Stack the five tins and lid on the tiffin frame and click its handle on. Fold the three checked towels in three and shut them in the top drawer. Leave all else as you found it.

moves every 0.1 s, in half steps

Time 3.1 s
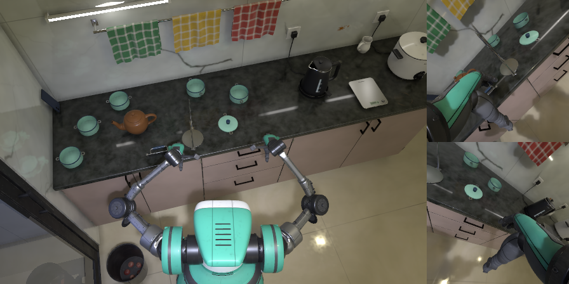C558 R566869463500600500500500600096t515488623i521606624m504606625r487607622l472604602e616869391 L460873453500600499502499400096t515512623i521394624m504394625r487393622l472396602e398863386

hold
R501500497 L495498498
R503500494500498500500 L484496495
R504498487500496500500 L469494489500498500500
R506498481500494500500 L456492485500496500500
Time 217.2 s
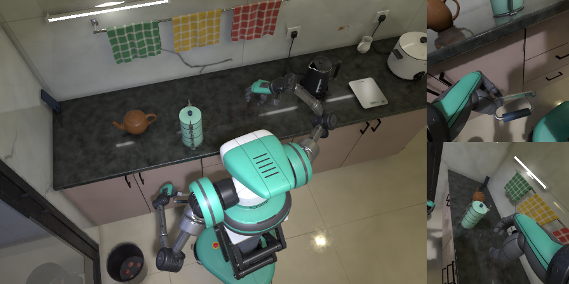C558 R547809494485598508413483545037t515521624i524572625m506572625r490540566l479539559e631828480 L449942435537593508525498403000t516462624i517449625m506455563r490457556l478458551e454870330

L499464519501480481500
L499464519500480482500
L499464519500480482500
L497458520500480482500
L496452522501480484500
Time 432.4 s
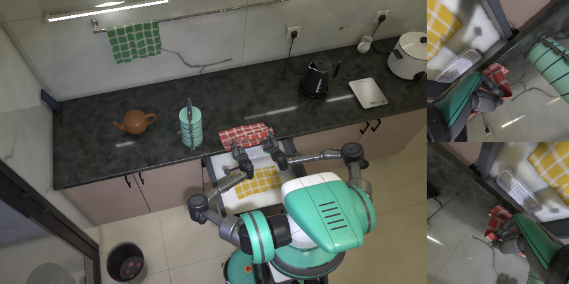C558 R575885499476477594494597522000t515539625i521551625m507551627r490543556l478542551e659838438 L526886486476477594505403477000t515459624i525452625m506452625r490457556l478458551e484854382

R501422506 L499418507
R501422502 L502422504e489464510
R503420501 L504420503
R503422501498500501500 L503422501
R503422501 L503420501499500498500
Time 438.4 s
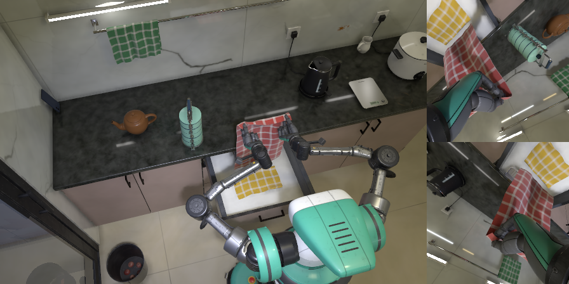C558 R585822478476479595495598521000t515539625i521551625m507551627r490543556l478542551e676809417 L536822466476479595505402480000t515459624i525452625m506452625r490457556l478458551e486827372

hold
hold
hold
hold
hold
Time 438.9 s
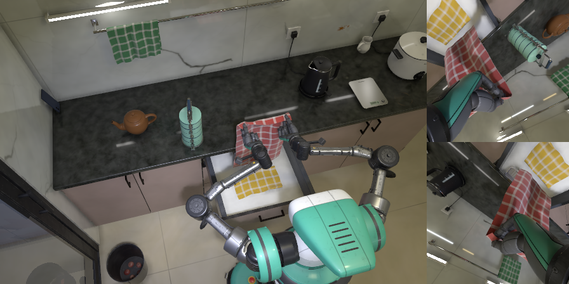C558 R585822478476479595495598521000t515539625i521551625m507551627r490543556l478542551e676809417 L536822466476479595505402480000t515459624i525452625m506452625r490457556l478458551e486827372

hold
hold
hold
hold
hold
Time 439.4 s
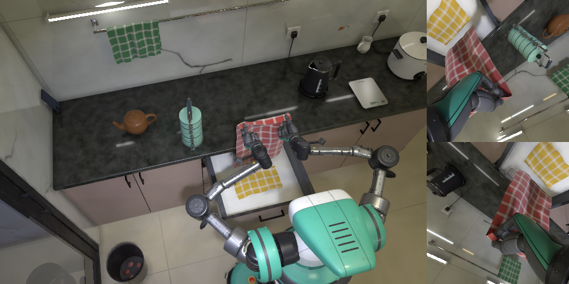C558 R585822478476479595495598521000t515539625i521551625m507551627r490543556l478542551e676809417 L536822466476479595505402480000t515459624i525452625m506452625r490457556l478458551e486827372

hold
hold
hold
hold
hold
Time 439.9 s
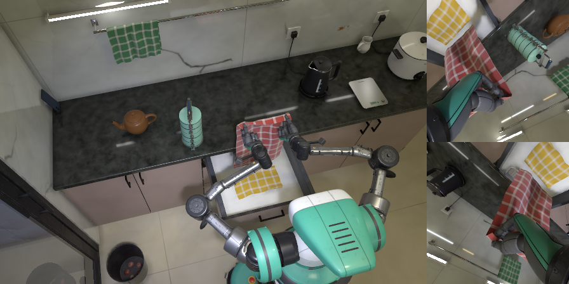C558 R585822478476479595495598521000t515539625i521551625m507551627r490543556l478542551e676809417 L536822466476479595505402480000t515459624i525452625m506452625r490457556l478458551e486827372

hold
R500506500 L500506500
R500512500 L500512500
R500522500 L500522500
R500530500 L500528500
R501538502 L500538500
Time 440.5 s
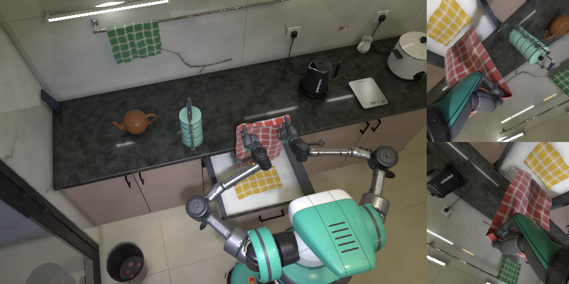C558 R584826478476479595495598521000t515539625i521551625m507551627r490543556l478542551e676811418 L536826466475479595505402479000t515459624i525452625m506452625r490457556l478458551e486829371

R499546503 L501546502
R499552503 L499552503
R499552503 L499554503
R501552502 L500552500
R501554502 L500552500
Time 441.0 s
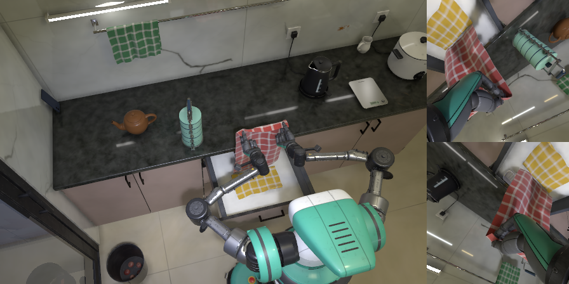C558 R584840479476479595495598521000t515539625i521551625m507551627r490543556l478542551e675817419 L535840467475479595505402479000t515459624i525452625m506452625r490457556l478458551e485834370

R501552502500498500500 L501554502
R500552500 L501552502
R502550495497500499500 L501550493497500499500
R503546485496500500500e500512500 L502546483496500500500
R507538469495500498500 L508538471493500499500
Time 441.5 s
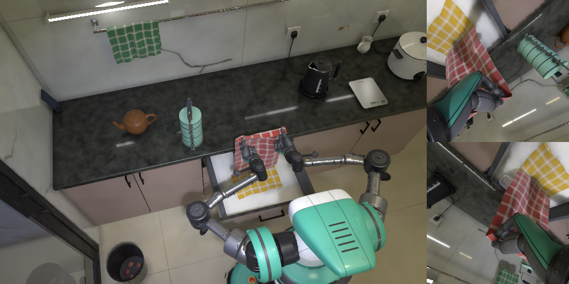C558 R585854478476481595495598519000t515539625i521551625m507551627r490543556l478542551e675822419 L536854465475481595505402481000t515459624i525452625m506452625r490457556l478458551e485840368

R511530460492500497500 L511530460492500497500
R514530457490500498500 L511530456492500497500
R512532458490500498500 L510530459492500497500
R509536461492500497500 L509534461490500498500
R507536465491500496500 L508538464490500498500
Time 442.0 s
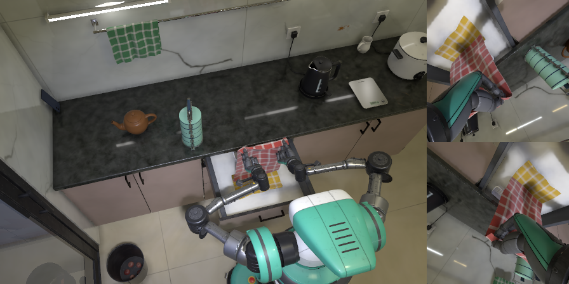C558 R588863467475488596497599511000t515538625i521551625m507551627r490543556l478542551e677825418 L539863455475489596503401489000t515459624i525452625m506452625r490457556l478458551e484843365

R509538466489500497500 L508538467489500497500
R509538466490500498500 L509538466489500497500
R509538466490502498500 L509538466490500498500
R509538466489502497500 L509538466490500498500
R508538464489500497500 L509538466489500497500
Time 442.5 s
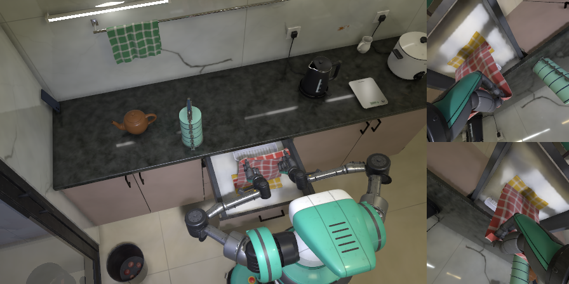C558 R590874458475498597500600502000t515538625i521550625m507551627r490543556l478542551e678829418 L541874445475498597501400498000t515459624i525452625m506452624r490457556l478458551e483846362

R508538464489500497500 L509538466489500497500
R509538466490500498500 L509538466490498498500
R508538467490500498500e500508500 L508538467490498498500
R508540476489500497500 L507540474489500497500
R502538487489500497500 L502540487489500497500
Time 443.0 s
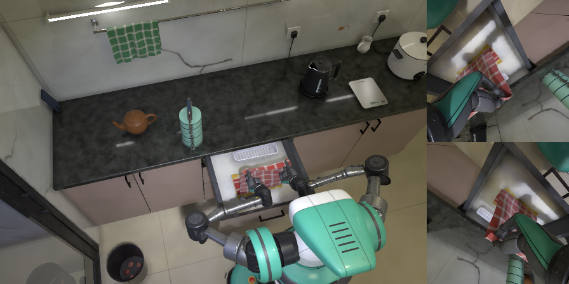C558 R592885449475508597502600492000t515538625i521550625m507551627r490543556l478542551e678832417 L543884437475508597498400508000t515459624i525452625m506452624r490457556l478458551e483850360

R497534511490500498500 L495534512489500497500
R492526536490500498500 L491526534490500498500
R488522547490500498500 L491522548492500497500
R488524547492500497500 L489522548492500497500e507494519
R489528544492500497500 L488526542492502497500
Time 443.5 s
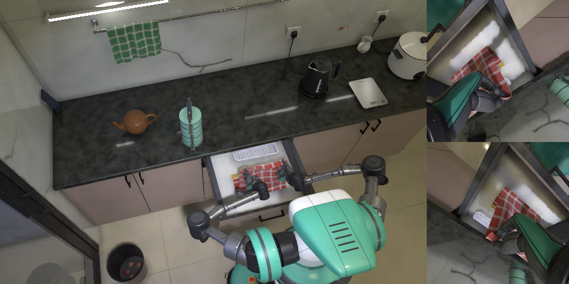C558 R590893458476516596504599484000t515538625i521550625m507550627r490543556l478542551e676833418 L541893445475517595496401516000t515459624i525452625m506452624r490457556l478458551e485850362

R489530540490500498500 L491532539492502497500
R490532537490500498500 L490534537490500498500
R492534536490498498500 L491536534490500498500
R493532531490498498500 L492532533491500496500
R494528528493500499500 L492528529492500497500
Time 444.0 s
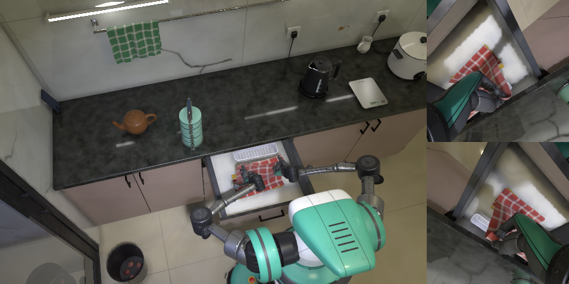C558 R588902467476525594506597476000t515538625i521550625m507550627r490543556l478542551e671836420 L539902455475525594494403524000t515459624i525452625m506453624r490457556l478458551e488852366

R493522522495500498500 L495522521493502499500
R496518518495500498500e487498505 L497518515495502498500
R497512511 L497512511496500497500
R499506507 L497508508497500499500
R501504502498500501500
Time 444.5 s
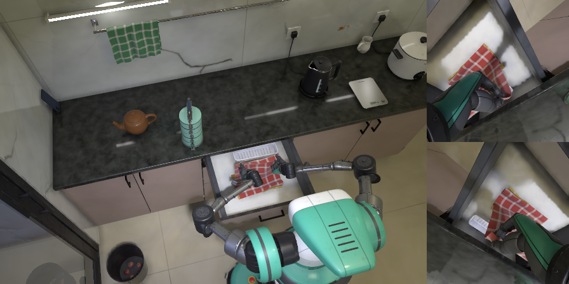C558 R586907472476529593507596472000t515538625i521550625m507550627r490543556l478542551e668836420 L537907459476529593493404528000t515459624i525452625m506453624r490457556l478458551e491852368

hold
hold
R500498500
hold
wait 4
R500492500502500499500 L500494500503500501500
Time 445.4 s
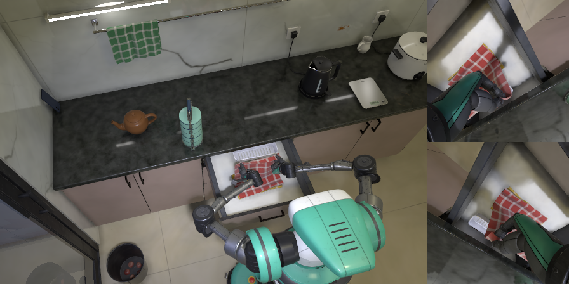C558 R586907472476529593507596472000t515538625i521550625m507550627r490543556l478542551e668836420 L537907459476529593493404528000t515459624i525452625m506453624r490457556l478458551e491852368

R499486503504500500500 L501486502
R499476503505500502500 L499474503505500502500
R498466505508500503500 L498466505508500503500
R497456508513500502500 L498456505513500502500
R497448508513498502500 L499448507515500503500
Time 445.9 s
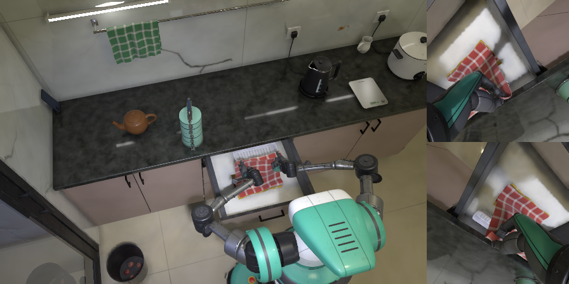C558 R586900473476523594506597478000t515538625i521550625m507550627r490543556l478542551e669834420 L537900460476523594495403522000t515459624i525452625m506453624r490457556l478458551e489850368

R497442508515500503500 L497442508515498503500
R497440508515500503500 L498440510515498503500
R497440511515500503500 L497440511515500503500
R497440511515500503500 L497440511516500505500
R497442511518500504500 L498442513516500505500
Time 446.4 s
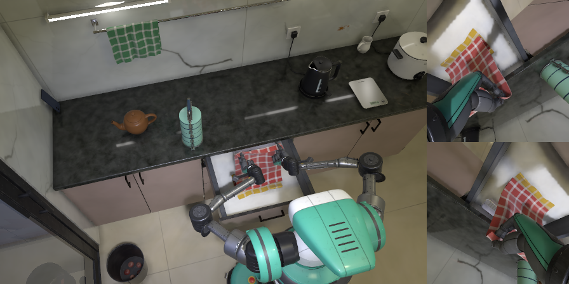C558 R585883476475509596503600491000t515538625i521550625m507550627r490543556l478542551e672830420 L536883463475508596498400508000t515459624i525452625m506452624r490457556l478458551e487847368

R496442513518500504500 L498442514516500505500
R496442518518500504500 L495442516516500505500
R495442521516500505500e498478501 L494442519518500504500
R495444521516500505500 L495444521517500502500
R493444522518500504500 L495444521518500504500
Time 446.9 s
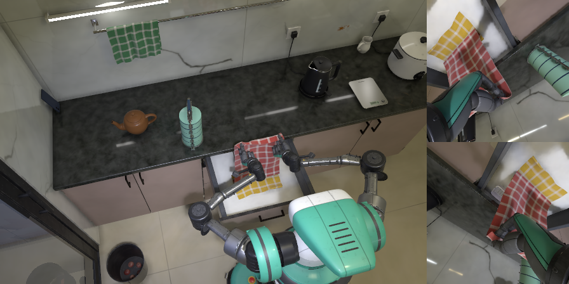C558 R584867481475493597498600507000t515538625i521550625m507550627r490543556l478542551e672825420 L535867468475493597502400493000t515459624i525452625m506452624r490457556l478458551e487843369

R494452519515500503500 L496450518516500505500
R495456516513500502500 L498456517513500504500
R498464513513500502500 L497464515510500502500
R498470510510500502500 L497472511508500503500
R499480507505500502500 L498480505505500502500
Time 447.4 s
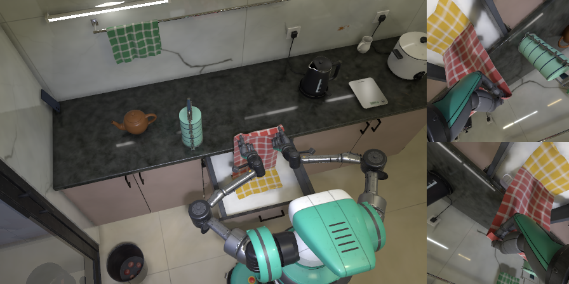C558 R583856485475481595496598519000t515538625i521551625m507550627r490543556l478542551e672823420 L534856472475481595505402482000t515459624i525452625m506452625r490457556l478458551e487841370

R498488505 L499488503504500500500
R499494503503500501500 L499494503
hold
hold
hold
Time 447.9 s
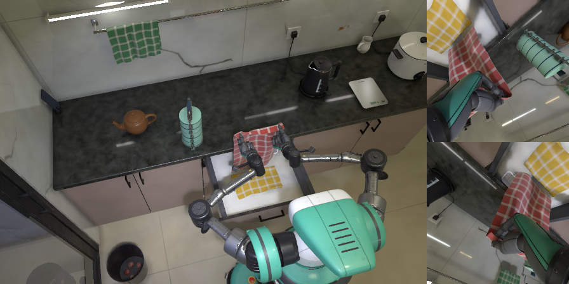C558 R583854486475479595495598520000t515538625i521551625m507550627r490543556l478542551e672823420 L534855473475479595505402480000t515459624i525452625m506452625r490457556l478458551e487841370

hold
hold
hold
hold
hold
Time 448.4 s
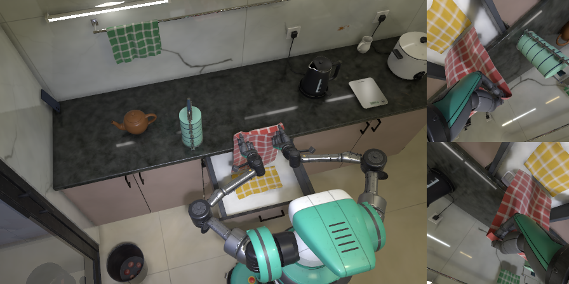C558 R583855486475479595495598520000t515538625i521551625m507550627r490543556l478542551e672823420 L534855473475479595505402480000t515459624i525452625m506452625r490457556l478458551e487841370

hold
R501504497 L500504496
R503508492498500501500 L503508492498500501500
R504514487497500499500 L502514487
R505518484497500499500 L505518484497500499500
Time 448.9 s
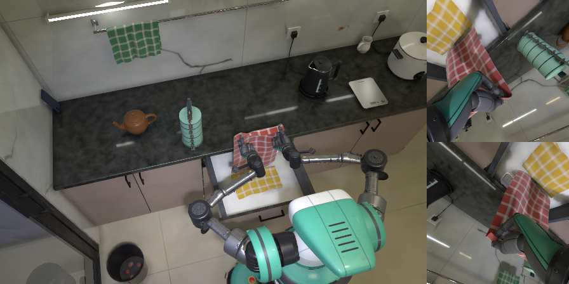C558 R583856484475480595495598519000t515538625i521551625m507550627r490543556l478542551e673823420 L534856472476480595505402481000t515459624i525452625m506452625r490457556l478458551e487841370

R508522476495500498500 L508522476495500498500
R508522469493500499500 L508522469493500499500
R510524463492500497500 L508524464493500499500
R509526461492500497500 L509526461492500497500e493500490
R508528464492500497500 L508528464492500497500
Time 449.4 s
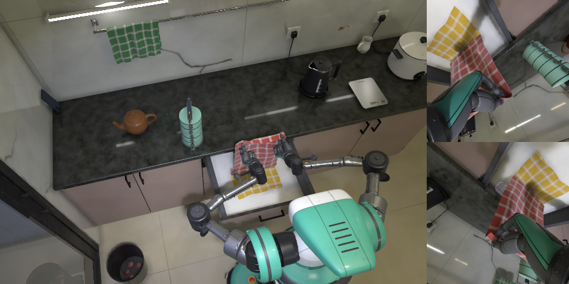C558 R585863476475487596497599513000t515538625i521551625m507550627r490543556l478542551e675825419 L536863463475486596504401487000t515459624i525452625m506452625r490457556l478458551e485843367

R509528466492500497500 L508528467492500497500
R509530466492502497500 L508530467492500497500
R508528467493502499500 L509528466492498497500
R508530467491500500500 L509530466490498498500
R509530466490500498500 L509530466490500498500
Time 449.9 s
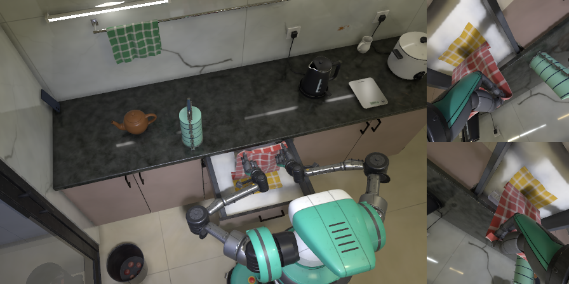C558 R588871467475494597498600505000t515538625i521550625m507550627r490543556l478542551e677828418 L539871454475494597502400495000t515459624i525452625m506452625r490457556l478458551e484845365

R509530466492500497500e502502499 L508530467492500497500
R508530464492500497500 L509530466492500497500
R508528464492500497500 L508528467493500499500
R509530466492500497500 L508528467493500499500
R508530467492500497500 L509530466492500497500
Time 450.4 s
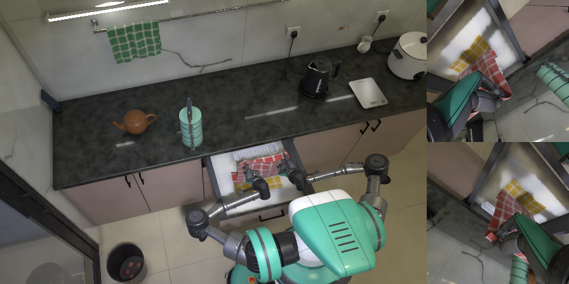C558 R590880458475502597501600498000t515538625i521550625m507550627r490543556l478542551e678830418 L541880445475502597500400502000t515459624i525452625m506452624r490457556l478458551e484848362

R508528469492500497500 L510530468492500497500
R507526469492500497500 L508526471492500497500
R506524472493500499500 L507524474493500499500
R507518478495500498500m497483490 L505518479495500498500
R505514484 L504514482
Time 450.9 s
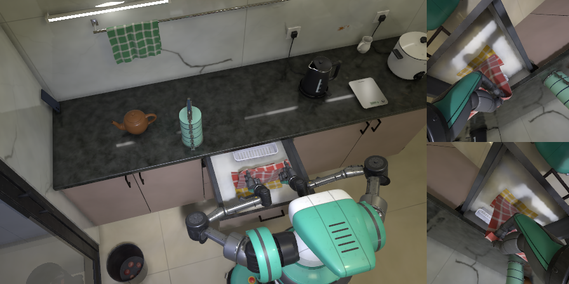C558 R592887450475509596502600491000t515538625i521550625m507550627r490543556l478542551e678833417 L543887438475509596498400509000t515459624i525452625m506452624r490457556l478458551e483850360

R502510487497500499500 L502510487497500499500
R503506492 L503506492
R501502497 L501502497
hold
R500500500
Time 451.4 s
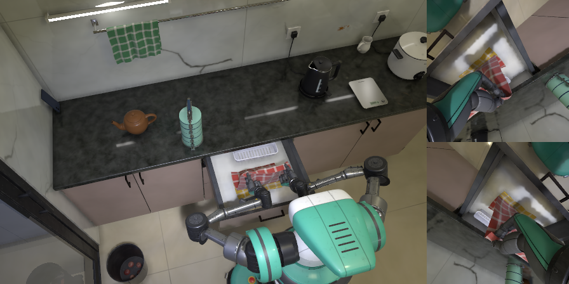C558 R592888448475510596503599490000t515538625i521550625m508550627r490543556l478542551e678833417 L544888436475510596498400510000t515459624i525452625m506453624r490457556l478458551e483851360

hold
hold
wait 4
R498500505 L500500504
R497500511498500501500 L498502510497500499500
R496502518 L496502518
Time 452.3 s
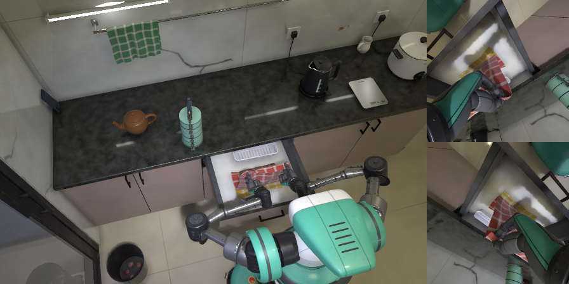C558 R592889449475511596503599490000t515538625i521550625m508550627r490543556l478542551e678833417 L543889437475511596498401510000t515459624i525452625m506453624r490457556l478458551e484851360

R495504525497502499500 L493504526497500499500
R492508531497502499500 L492508533496500500500
R490512537496500500500 L491512539495500498500
R489518540495498498500 L489518540495500498500
R489520540495500498500 L489520540495500498500
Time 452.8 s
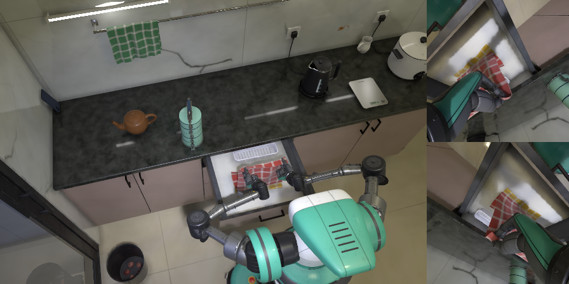C558 R590892458476514596504599486000t515538625i521550625m508550627r490543556l478542551e676833418 L541892446475514596497401514000t515459624i525452625m506453624r490457556l478458551e485850363

R491522539493500499500 L491522539495500498500
R491524539493500499500 L490524537494500497500
R492526536493500499500 L491528534492500497500
R492530531492498497500 L492530533490502498500
R493532531490498498500 L492532531492502497500
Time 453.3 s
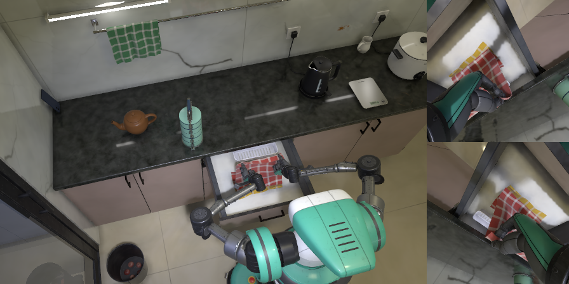C558 R587899468476521595505598480000t515538625i521550625m508550627r490543556l478542551e671835419 L538899456475521594495402521000t515459624i525452625m506453624r490457556l478458551e488851366

R493532531490500498500 L493532531492500497500
R494528528492500497500e479502507 L493528526492500497500
R494524523493500499500e480500506 L494524523492500497500
R494520519496500500500 L494520519495500498500
R497516515496500500500 L497516515496500500500
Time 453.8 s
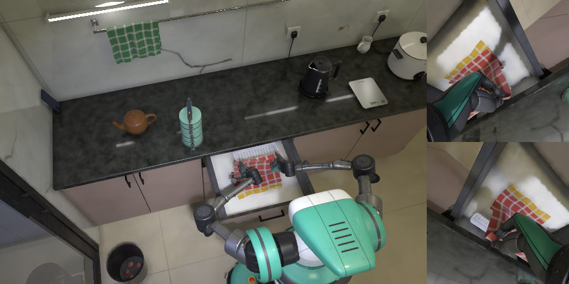C558 R586907475476527593506596473000t515538625i521550625m508550627r490543556l478542551e666837421 L536907463475528593493404527000t515459624i525452625m506453624r490457556l478458551e492853369

R498510510 L497512508
R499506507497500499500 L498506505497500499500
hold
hold
hold
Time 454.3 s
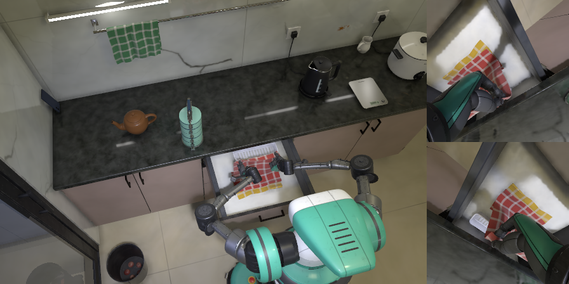C558 R585909477477529593507596471000t515538625i521550625m508550627r490543556l478542551e665837421 L536909464475530592493404529000t515459624i525452625m506453624r490457556l478458551e493853370

hold
L500500500
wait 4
R499502503 L499502503
R497506508497500499500 L497506508499500498500
R496512513 L498512513496502497500
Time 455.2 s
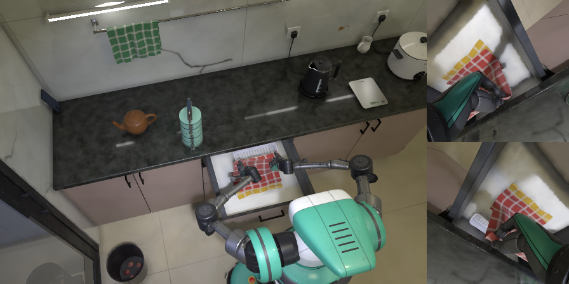C558 R585910478477530592507595471000t515538625i521550625m508550627r490543556l478542551e665837421 L536910465476530592492405529000t515459624i525452625m506453624r490457556l478458551e493853371

R495516516497498499500 L496516518495502498500
R495522521495498498500 L494522523495500498500
R493526526492500497500 L493526526495500498500
R491528530492500497500 L494528528493500499500
R492528531493500499500 L493528531492500497500
